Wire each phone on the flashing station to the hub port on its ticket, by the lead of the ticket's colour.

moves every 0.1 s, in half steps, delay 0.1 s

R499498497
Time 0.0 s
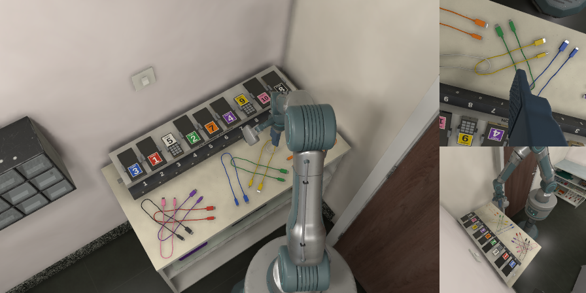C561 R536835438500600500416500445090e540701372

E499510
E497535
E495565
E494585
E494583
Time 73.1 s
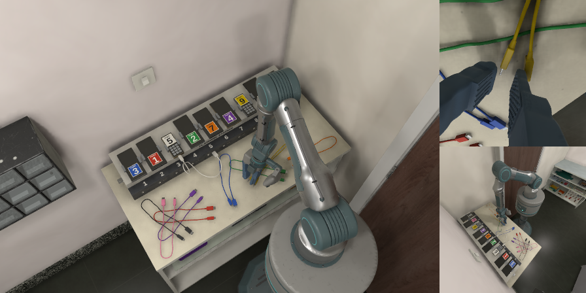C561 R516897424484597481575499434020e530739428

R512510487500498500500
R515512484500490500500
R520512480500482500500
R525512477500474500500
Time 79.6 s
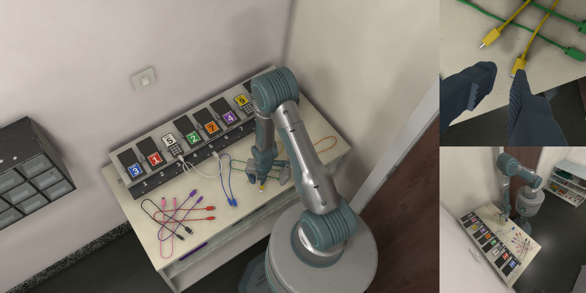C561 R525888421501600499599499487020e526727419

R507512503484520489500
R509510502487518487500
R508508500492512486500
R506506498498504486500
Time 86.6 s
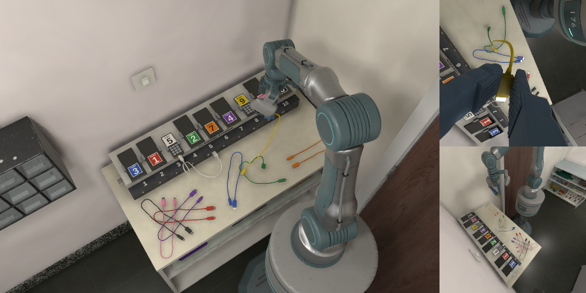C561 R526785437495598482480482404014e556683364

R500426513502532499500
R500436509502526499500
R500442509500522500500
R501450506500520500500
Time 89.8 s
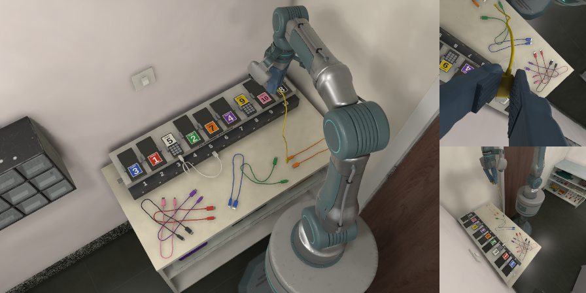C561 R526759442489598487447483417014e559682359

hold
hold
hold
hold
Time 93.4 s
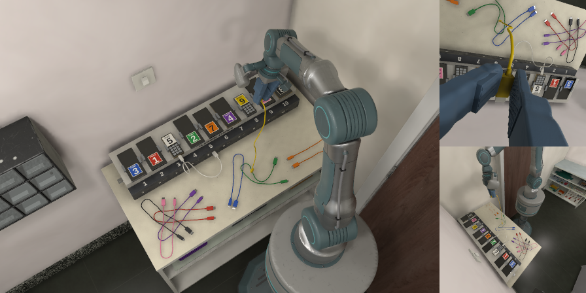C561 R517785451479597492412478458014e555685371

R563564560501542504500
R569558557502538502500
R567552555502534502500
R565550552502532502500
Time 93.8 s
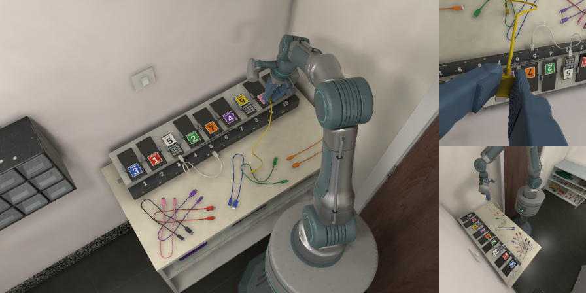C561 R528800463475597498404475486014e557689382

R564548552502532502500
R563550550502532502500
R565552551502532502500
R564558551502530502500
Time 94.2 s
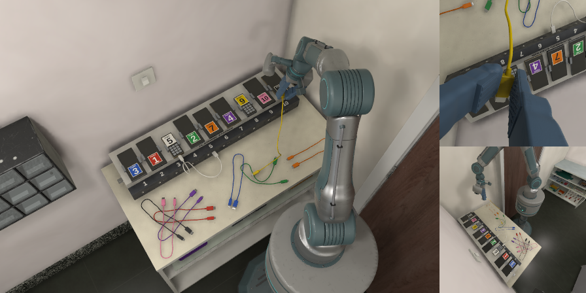C561 R541811474473596504404473509014e562693392

R558572550502522501500
R545588544
R527602530502490499500
R509608518502476499500
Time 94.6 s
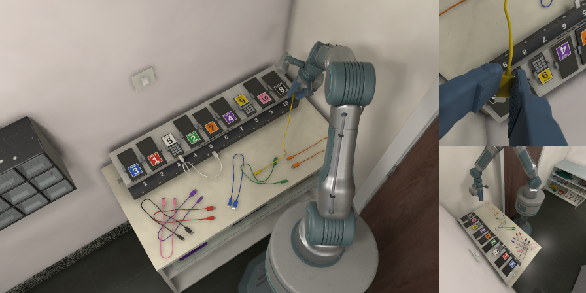C561 R553826484473596509407471523014e567702405

R495612508503464501500
R488612502502458499500
R485612499502456500500
R486612500502456500500
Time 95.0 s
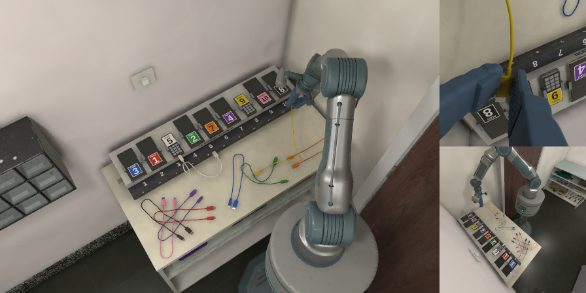C561 R554850487471596502404471501014e568717420

R486612499502458500500
R486610500502458500500
R484608501502458500500
R485604506500460500500
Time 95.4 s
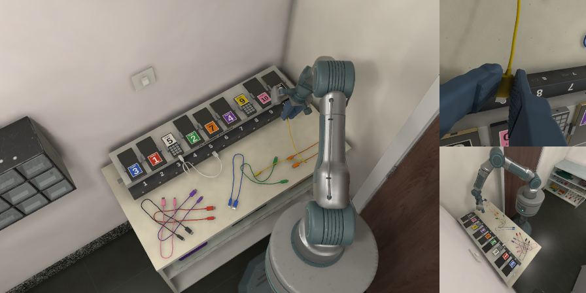C561 R551873488472596494409471472014e567735433

R482590514500466500500
R481570521503472499500
R480540524503484499500
R481514522
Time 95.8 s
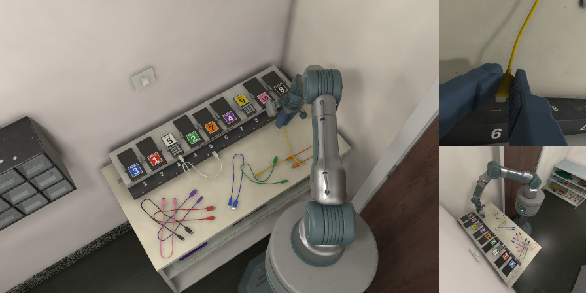C561 R547893491474596486419470450014e564755440

R490498513
R496496503502500501500
hold
hold
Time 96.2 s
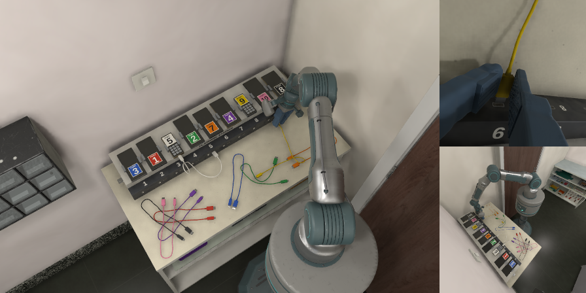C561 R545895494474596486420471447014e562759442

R497496501499500502500
R496496503498502504500
R496498505495502506500
R495498502495500506500
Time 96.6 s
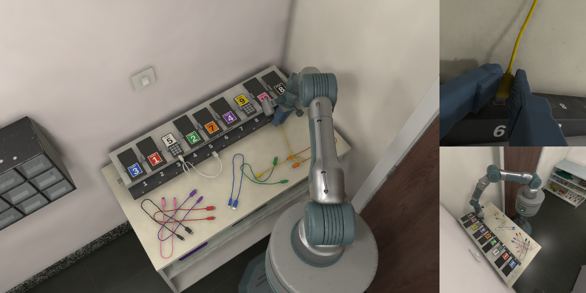C561 R544895495473595486420470448014e563760442

R496496505497500507500
R493496506
R492496508498500504500
R492496509
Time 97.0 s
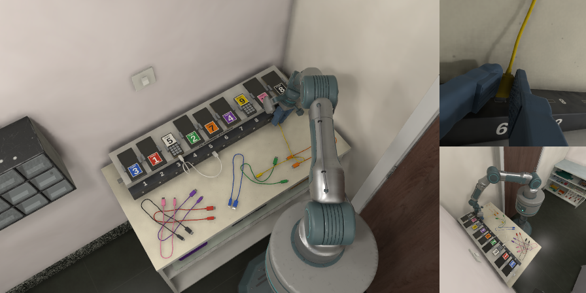C561 R544895495469593483422464449014e564763442

R489498515501500503500
R488498519
R485498524
R482498527505500498500
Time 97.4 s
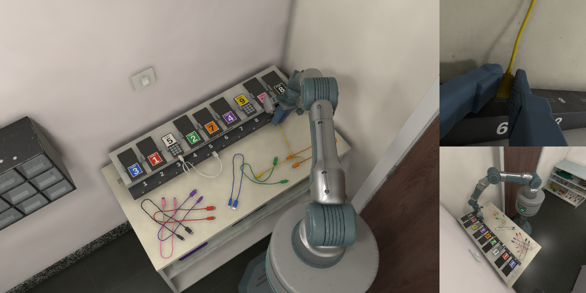C561 R544895495468593481422463450014e564765443

R481498529509500495500
R482498527511500494500
R488498517509500495500
R491500516
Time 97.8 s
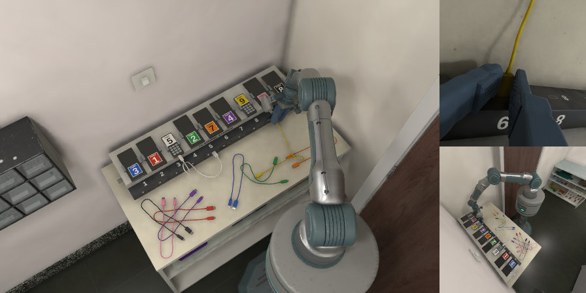C561 R543895497472594483421467449014e562765443

R494500508
R499498502
R502498496
R503498495
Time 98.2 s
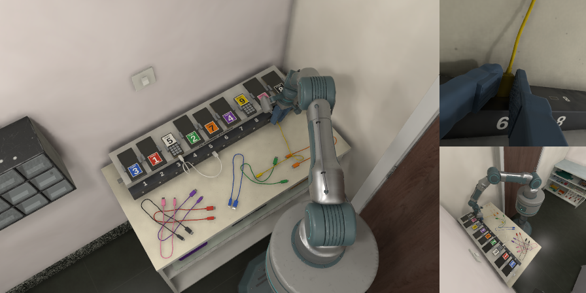C561 R543895497473595484420469448014e562763442

hold
hold
R501498494501500498510
R501498494501500498507
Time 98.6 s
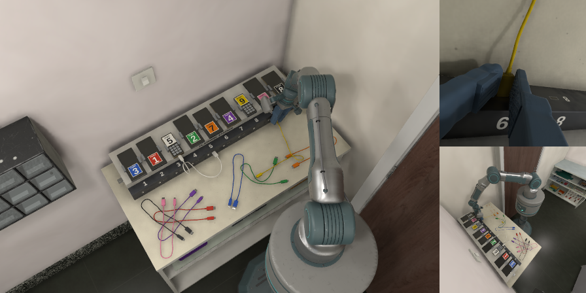C561 R543895497472595485421468448014e562762442

hold
hold
hold
hold
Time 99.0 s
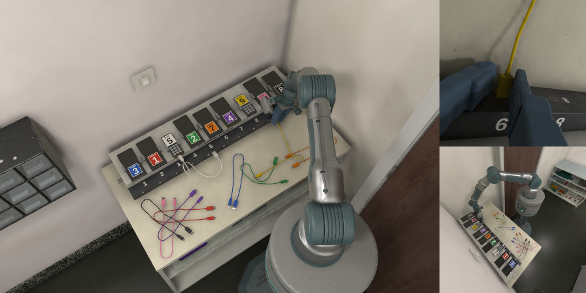C561 R543895497473595485421469448021e562762442

R502494496
R503482497500498500500
R510468498500492500500
R520450481501480498500
R529440459502470496500
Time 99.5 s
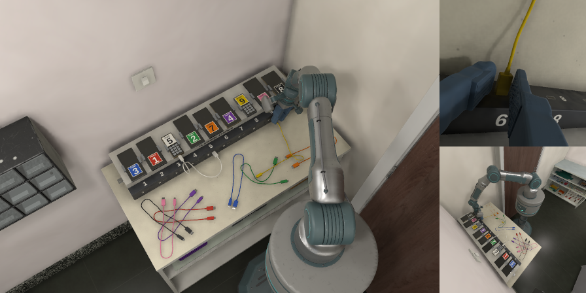C561 R544892497473595485422469446021e563759442

R538444427503460495500
R543454406503454495500
R544460395502450494500
R544462394503450494500
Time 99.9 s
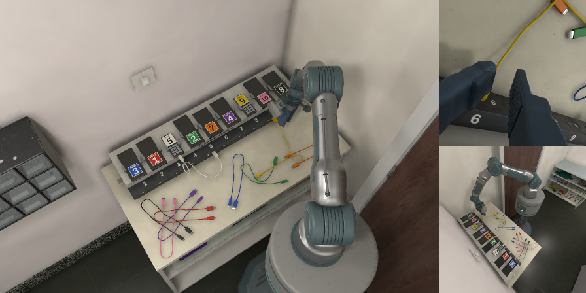C561 R551882484480596481438472427021e564744437

R543462396503450494500
R543462398504452495500
R541466407504456495500
R535472418503460496500
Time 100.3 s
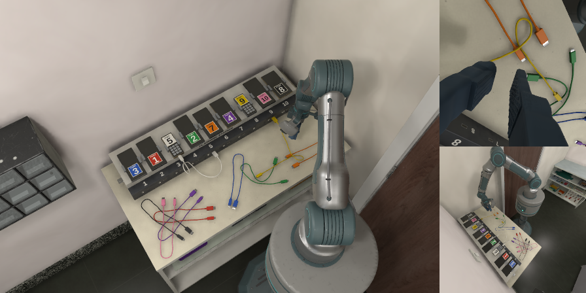C561 R560874464490597479466477409021e566728429

R526478440500470496500
R517484461499482498500
R507492480499492498500
hold
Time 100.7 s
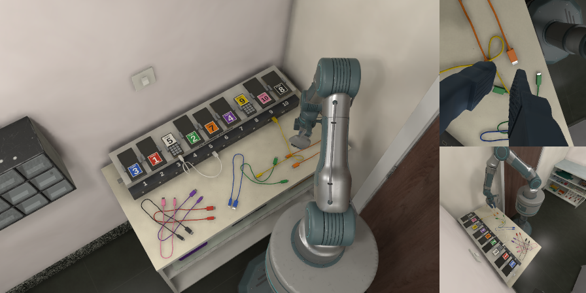C561 R566870451497598480486479403021e567720423

hold
hold
R482498492500504500500
R462498484500510500500
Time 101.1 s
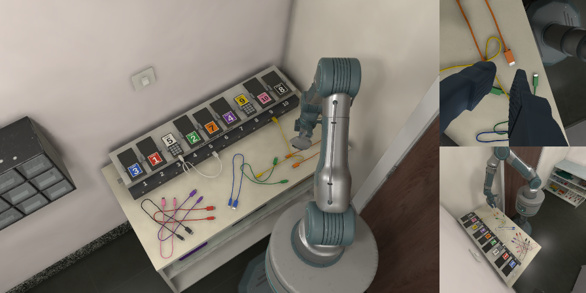C561 R566870450497598479487479403021e567719422

R441498477500516500500
R429498473500520500500
R411498468500524500500
R399498462499528503500
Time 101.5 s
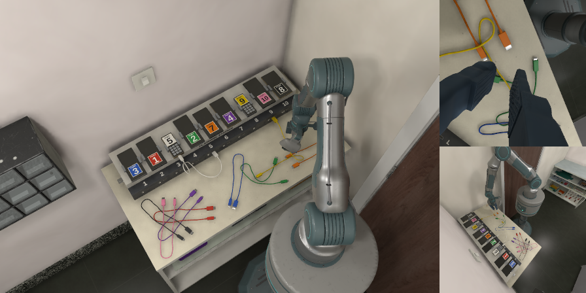C561 R556870447496598480478479405021e560718422

R391498461499530503500
R391498461499530503500
R389496460499530503500
R391496460499530503500
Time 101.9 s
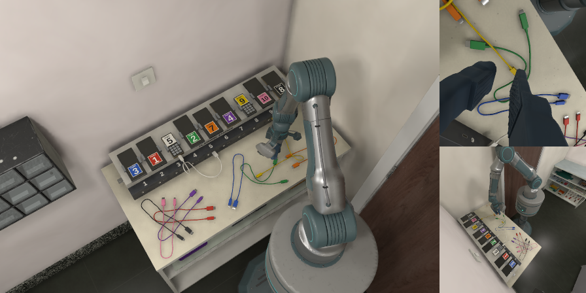C561 R534870439492598480459479411021e547717419

R390498460499530503500
R390498462500532503500
R390498461500532503500
R390498461500530503500
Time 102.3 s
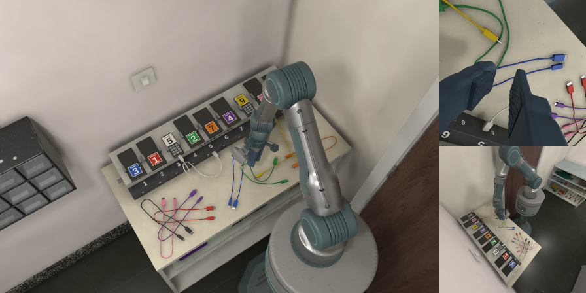C561 R512870432488598482440478423021e533716414

R389498460500530503500
R388496462500530503500
R390496463499532504500
R390496463499532504500
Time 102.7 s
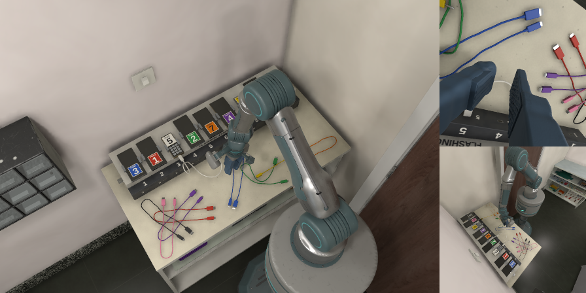C561 R489870424484598486425479437021e519717406

R392498463500530504500
R391498463499530502500
R391496463499530502500
R391496466501530503500
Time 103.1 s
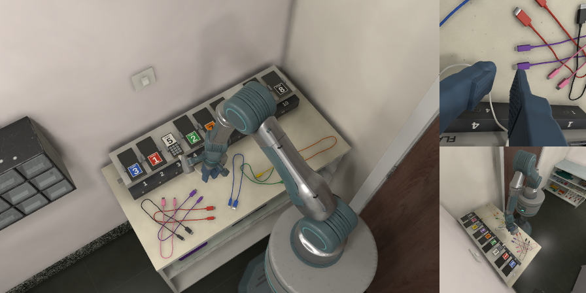C561 R467870416481598490413478455021e506718397

R392496464501530504500
R392496464499530504500
R393496465500530502500
R396504465500530502500
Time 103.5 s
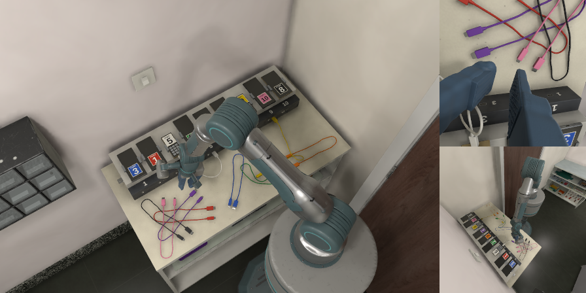C561 R444870409478597494406477475021e495722388

R411526470500530502500
R433552476500528502500
R464570488500522502500
R488572497500516504500
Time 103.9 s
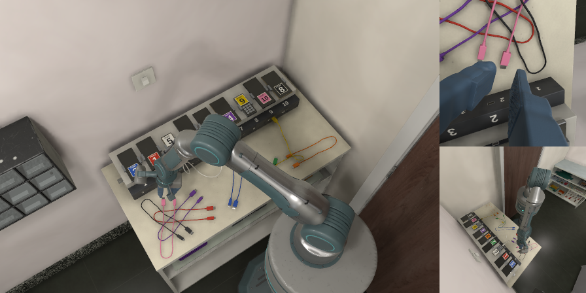C561 R425876403478597499403478495021e485731381

R502558502
R504538502500506502500
R502516502
R504504499
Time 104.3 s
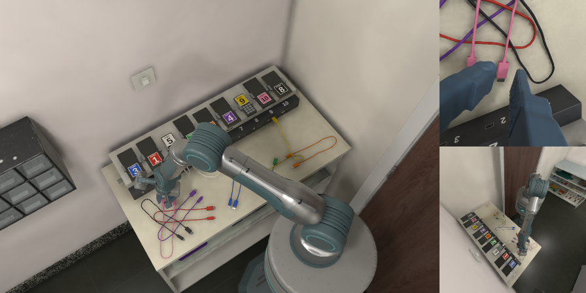C561 R423889402476597501403476502021e480741382

hold
hold
hold
hold
hold
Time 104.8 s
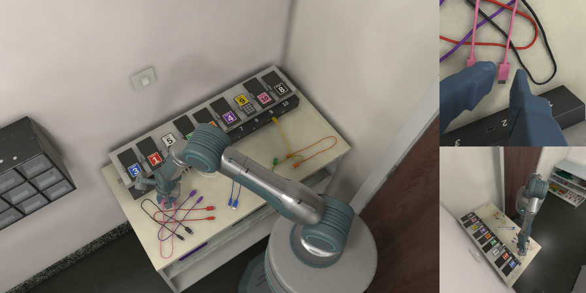C561 R423890402476597501403476503021e479741383

R506496501
hold
hold
hold
R502504500494490501500
